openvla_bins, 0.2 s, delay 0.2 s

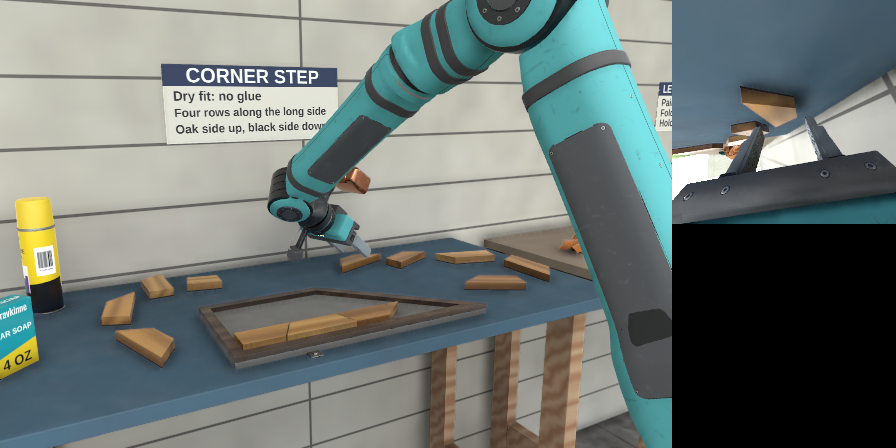R 36 53 1162, 53 48 70, -75 -13 65, 58. Camera 325, -1 -98 -20

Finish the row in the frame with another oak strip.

128 131 129 128 128 128 134
